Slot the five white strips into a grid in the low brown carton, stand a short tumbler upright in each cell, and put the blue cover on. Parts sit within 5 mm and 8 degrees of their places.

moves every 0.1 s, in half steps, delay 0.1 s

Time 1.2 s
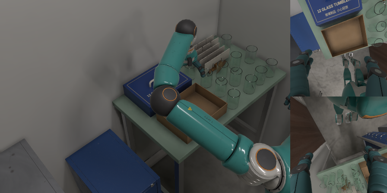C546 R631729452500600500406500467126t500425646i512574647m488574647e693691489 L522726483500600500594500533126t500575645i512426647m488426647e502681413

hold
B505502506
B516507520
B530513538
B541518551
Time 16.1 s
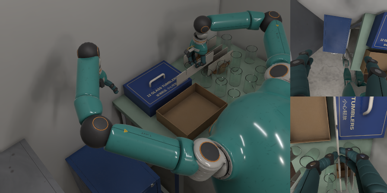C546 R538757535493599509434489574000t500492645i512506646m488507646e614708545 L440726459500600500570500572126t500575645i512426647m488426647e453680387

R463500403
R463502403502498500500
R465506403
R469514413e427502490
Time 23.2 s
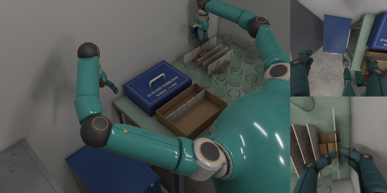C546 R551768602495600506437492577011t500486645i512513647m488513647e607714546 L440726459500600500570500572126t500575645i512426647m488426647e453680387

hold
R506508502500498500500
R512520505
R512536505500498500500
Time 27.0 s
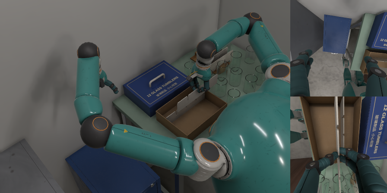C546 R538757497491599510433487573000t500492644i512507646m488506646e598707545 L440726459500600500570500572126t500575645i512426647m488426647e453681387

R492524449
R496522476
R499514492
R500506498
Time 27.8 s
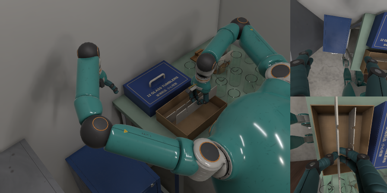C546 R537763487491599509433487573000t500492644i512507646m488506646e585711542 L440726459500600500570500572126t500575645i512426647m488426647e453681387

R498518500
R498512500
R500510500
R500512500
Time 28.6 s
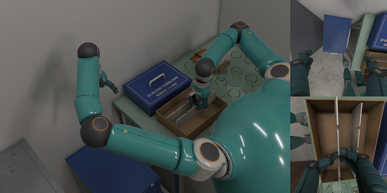C546 R536771487491599507432489573000t500492644i512507646m488506646e586716542 L440726459500600500570500572126t500575645i512426647m488426647e453681387

R500538500
R500534500
R500526500e500508498
R500516500
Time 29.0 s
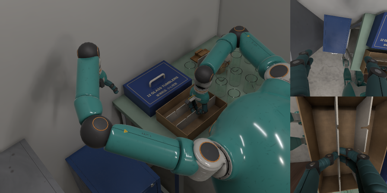C546 R536780487492599507432489573000t500492644i512507646m488506646e586722542 L440726459500600500570500572126t500575645i512426647m488426647e453681387

R500508500500500500500
R500504500
hold
hold
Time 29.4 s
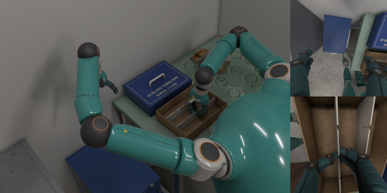C546 R536781487491599507432489573000t500492644i512507646m488506646e586722542 L440726459500600500570500572126t500575645i512426647m488426647e453681387

R500500500
hold
hold
hold
Rt500510495i500491496m500492496
Rt500504499i500496499m500496499
Rt500499500i500501500m500501500
Rt500498500i500502500m500502500
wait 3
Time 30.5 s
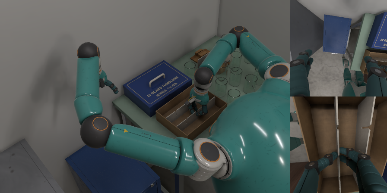C546 R536781487492599507432489573004t500489644i512510646m488509646e586722542 L440726459500600500570500572126t500575645i512426647m488426647e453681387

Rt500498500i500502500m500502500
hold
Ri500503500m500503500
Rt500499500i500503500m500503500
Rt500498501
R500490500m500502501
R500478500
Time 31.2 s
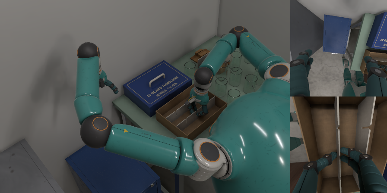C546 R536781487492599507432489573008t500487645i512512646m488512646e586722542 L440726459500600500570500572126t500575645i512426647m488426647e453681387

R500464500
R502452502t500499500i500501501m500501500
R506454523
R514466547
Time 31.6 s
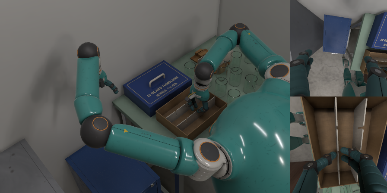C546 R536772487491599507432489573011t500486645i512513646m488513647e588716543 L440726459500600500570500572126t500575645i512426647m488426647e453681387

R520476574
R527484594498502498500
R528490602
R528494604
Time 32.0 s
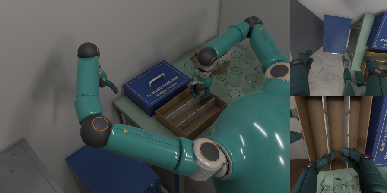C546 R541767505493600507433490573011t500485645i512514647m488514647e608711546 L440726459500600500570500572126t500575645i512426647m488426647e453681387

R530498605
R530500605e577482490
R530500605500502500500e563480487
R528498604e547486488
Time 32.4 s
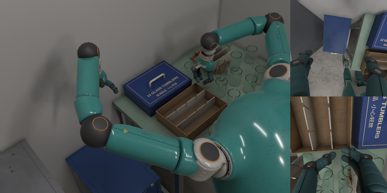C546 R547766526493600506433490573012t500485645i512514647m488514647e622709545 L440726459500600500570500572126t500575645i512426647m488426647e453681387

R528498606e541488487
R530502603500502498500
R528496606
R530506603
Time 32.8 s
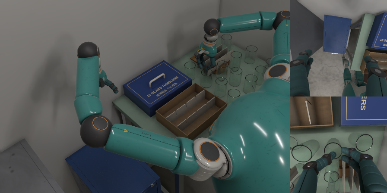C546 R553766549493600506434491575012t500485645i512514647m488514647e632706542 L440725459500600500570500572126t500575645i512426647m488426647e454680386

R528500606
R528500604
R527502596500502498500
R525504586
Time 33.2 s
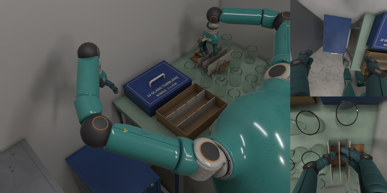C546 R560767575494600506434492575012t500485645i512514647m488514647e631708542 L440726459500600500570500572126t500575645i512426647m488426647e453680387

R517508564
R511510537
R505506516
R502502506
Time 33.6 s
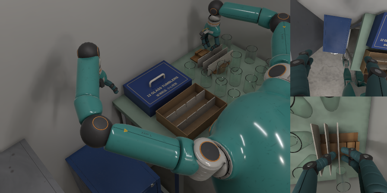C546 R563768587495600505435493575012t500485645i512514647m488514647e629710543 L440726459500600500570500572126t500575645i512426647m488426647e453680387

hold
hold
R502510502
R508522507
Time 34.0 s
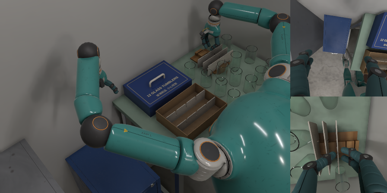C546 R564769588495600506435492575012t500485645i512514647m488514647e629710543 L440726459500600500570500572126t500575645i512426647m488426647e453680387

R510536507e506504498
R508546507t500504500i500495500m500496500
R504540504t500505500i500494500m500495500
R502528502i500494500m500495500
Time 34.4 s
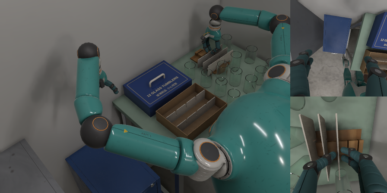C546 R565778589495600506435492575006t500488645i512511647m488512647e629712543 L440726459500600500570500572126t500575645i512426647m488426647e453681387

R500516500t500505500i500494499m500495500
Rt500505500i500495499m500495500
Rt500502499i500497499m500498499
Rt500507496i500493497m500495497
Rt500512493i500489495m500491495
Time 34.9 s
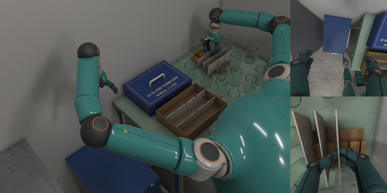C546 R565780589495600506435492575000t500491646i512508647m488508647e629713543 L440726458500600500570500572126t500575645i512426647m488426647e453681387

Rt500514493i500488495m500489495
R500498500
R500486500
R500470500i500489495
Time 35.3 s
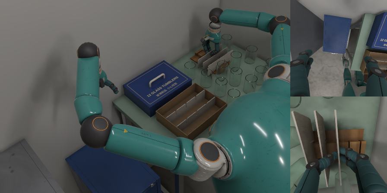C546 R565780589495600506435492575000t500492645i512506647m488507646e629713543 L440726459500600500570500572126t500575645i512426647m488426647e453681387

R498446494500498500500
R495428486500494500500
R487426463500482500500
R479436440500472500500
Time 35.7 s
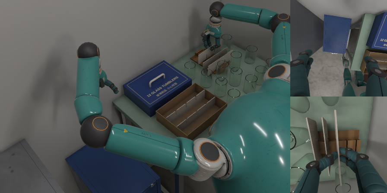C546 R564767587495600506432492573000t500492645i512506647m488507646e631708543 L440726459500600500570500572126t500575645i512426647m488426647e453681387

R473454428500466500500
R474472422500462500500
R472482422498462500500e504488498
R472490422498462500500e498488500
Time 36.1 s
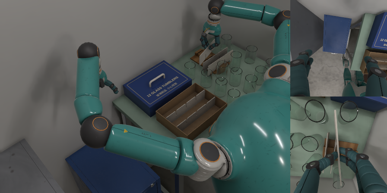C546 R560758573493600505417492555000t500492645i512506647m488507646e633705542 L440726459500600500570500572126t500575645i512426647m488426647e453681387

R470496421500462500500
R470498421500462500500
R470500421498462500500
R472500422498464500500
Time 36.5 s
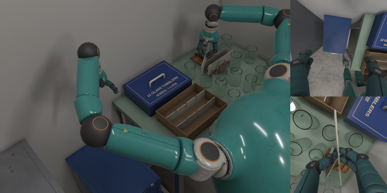C546 R552756553492600503403492525000t500492645i512506647m488507646e630704542 L440726459500600500570500572126t500575645i512426647m488426647e453680387

R472500422498464500500
R472500422498462500500
R470500421500462500500
R470500421500462500500e461504509
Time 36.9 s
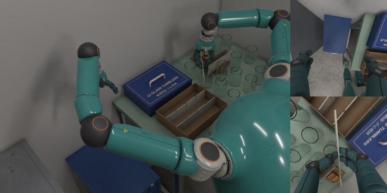C546 R547756537492600500400492500000t500492645i512506647m488507646e626705543 L440726459500600500570500572126t500575645i512426647m488426647e453680387

R472500422500462500500e453500506
R472500422498462500500
R470500421498462500500
R472504422500464500500
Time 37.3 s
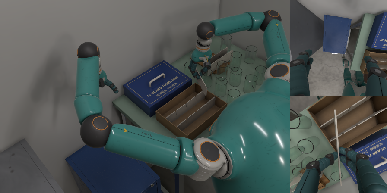C546 R541756520492600498405492471000t500492645i512506647m488507646e616706545 L440726459500600500570500572126t500575645i512426647m488426647e453680387

R470502423500464500500
R470506423498462500500
R473514428498466500500
R479520438500470500500
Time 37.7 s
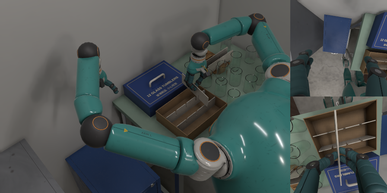C546 R534757502494600495417492445000t500492645i512506647m488507646e600709545 L440726459500600500570500572126t500575645i512426647m488426647e453680387

R485522459500480500500
R492522479498490502500
R497514492
hold
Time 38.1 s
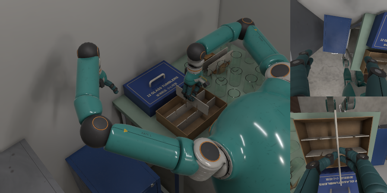C546 R531762492494600494426492433000t500492645i512506647m488507646e591713544 L440726458500600500570500572126t500575645i512426647m488426647e453680387

R500500500500500500500
hold
hold
R500504502
R500508502500502500500
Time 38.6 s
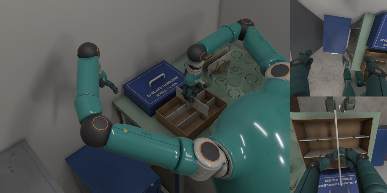C546 R531763492494600494427491433000t500492645i512506647m488507646e591714544 L440726459500600500570500572126t500575645i512426647m488426647e453680387

R502510502500504502500
R502510502498504502500
R502510504
R502510504
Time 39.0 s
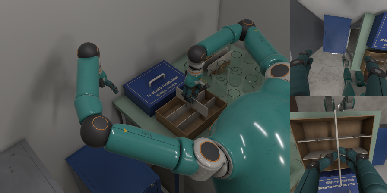C546 R531764493493600493425490434000t500492645i512506647m488507646e592715544 L440726459500600500570500572126t500575645i512426647m488426647e453680387

R500508502
R500508500
R500508498
R500506498
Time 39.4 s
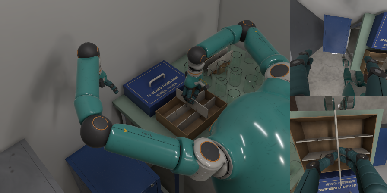C546 R531766493493600493425490434000t500492645i512506647m488507646e593716544 L440726459500600500570500572126t500575645i512426647m488426647e453680387

R500506500
R500508500
R500510500
R500510500
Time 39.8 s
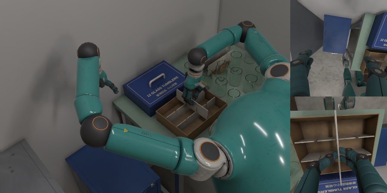C546 R531768493493600493425490434000t500492645i512506647m488507646e593717544 L440726459500600500570500572126t500575645i512426647m488426647e453680387

R500510500
R500510500e502498502
R500512500
R500510500
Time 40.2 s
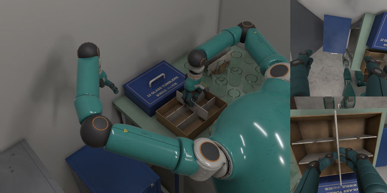C546 R531771493493600493425490434000t500492645i512506647m488507646e593718544 L440726459500600500570500572126t500575645i512426647m488426647e453680387

R500510500i500488494m500491496
R500512500
R500512500
R500510500
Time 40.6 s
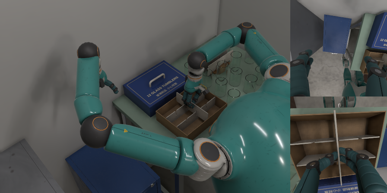C546 R531773493493600493425490434000t500492645i512506646m488507646e593719544 L440726459500600500570500572126t500575645i512426647m488426647e453680387

R500510500
R500512500
R500512500
R500510500
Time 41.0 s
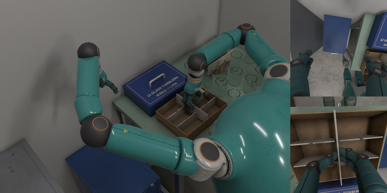C546 R531776493493600493425490434000t500492645i512506646m488507646e593721544 L440726459500600500570500572126t500575645i512426647m488426647e453680387

R500510500
R500510500
R500512500
R500512500
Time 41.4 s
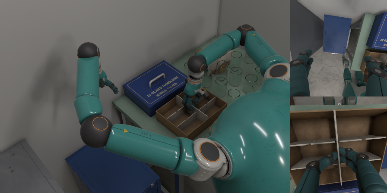C546 R531778493493600493425490434000t500492645i512506646m488507646e593722544 L440726459500600500570500572126t500575645i512426647m488426647e453680387

R500510500
R500510500
R500510500
R500508500
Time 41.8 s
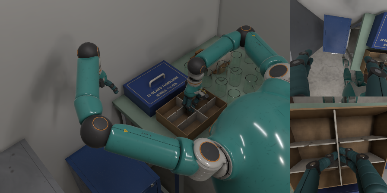C546 R531780493493600493425490434000t500492645i512506646m488507646e593723544 L440726459500600500570500572126t500575645i512426647m488426647e453680387

hold
hold
R500502500500502500500t500507497i500494497m500495498
Rt500501500i500499500m500499500
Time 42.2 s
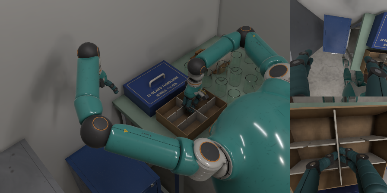C546 R531781493493599493425490435000t500492645i512506646m488507646e593723544 L440726459500600500570500572126t500575645i512426647m488426647e453680387

Rt500498500i500501500m500501500
Rt500497500i500503500m500503500
Rt500496500i500504500m500504500
hold
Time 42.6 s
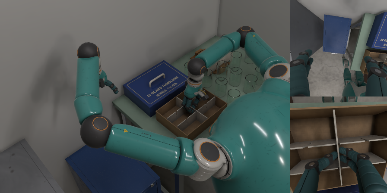C546 R531781493493600493425490435003t500489645i512508646m488509646e593724544 L440726459500600500570500572126t500575645i512426647m488426647e453680387

Ri500504500m500503500
Rt500499500i500503500m500502500
R500492500t500499500
R500480500i500502500m500501500
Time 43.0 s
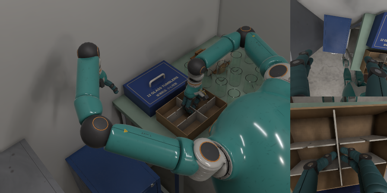C546 R531780493493599493425490435009t500486645i512512647m488513646e593723544 L440726459500600500570500572126t500575645i512426647m488426647e453680387

R500466502
R502454502t500499500
R505452512500506500500
R514464531500516500500
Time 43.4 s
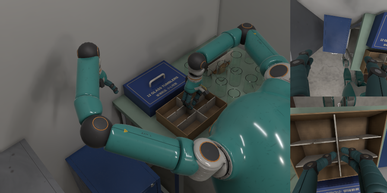C546 R532771494493600493424490436011t500486645i512514647m488513646e594718544 L440726459500600500570500572126t500575645i512426647m488426647e453680387

R522476550500526500500
R529484562500532500500
R531488571500536500500
R533492573500538500500
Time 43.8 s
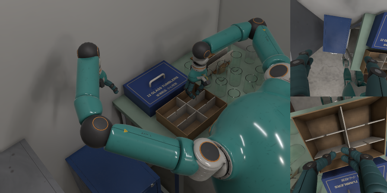C546 R536767505491599495413490452011t500485645i512514647m488513646e604715546 L440726459500600500570500572126t500575645i512426647m488426647e453680387

R533496573500538500500
R533498573500538498500e559476492
R533498573500538498500
R533498573502538500500
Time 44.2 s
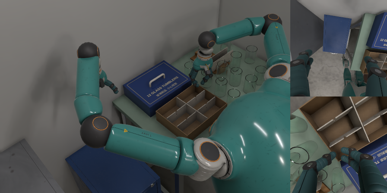C546 R544766524491600498402490483011t500485645i512514647m488513646e622709545 L440726459500600500570500572126t500575645i512426647m488426647e453680387

R533502573502538500500
R533500573500538500500
R533500573500538498500
R533500573500538498500
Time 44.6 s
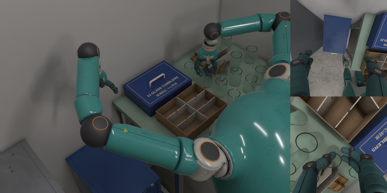C546 R552766540491600501401491513011t500485645i512514647m488513646e632707542 L440726459500600500570500572126t500575645i512426647m488426647e453680387

R533500571500538500500
R533500573502538500500
R531500573502538498500
R531500573500536498500
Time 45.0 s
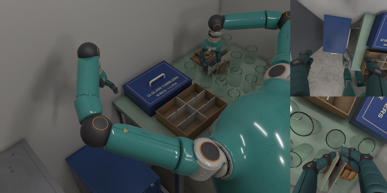C546 R558766554492600503408491538011t500485645i512514647m488513646e636706541 L440726459500600500570500572126t500575645i512426647m488426647e453680387

R531500573500536500500
R533500573500538500500
R531502569500536500500
R527506562500534500500
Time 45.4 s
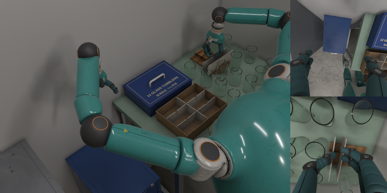C546 R565767571494600504422492562011t500485645i512514647m488513646e638706540 L440726459500600500570500572126t500575645i512426647m488426647e453680387

R522508550500526500500
R516508533502516498500
R507506517502510498500
R502504506
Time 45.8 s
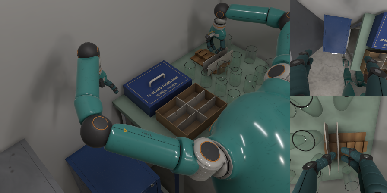C546 R569768580495600506434492575011t500485645i512514647m488513646e637707540 L440726459500600500570500572126t500575645i512426647m488426647e453680387

hold
R500500500
hold
R502504502
R506514504
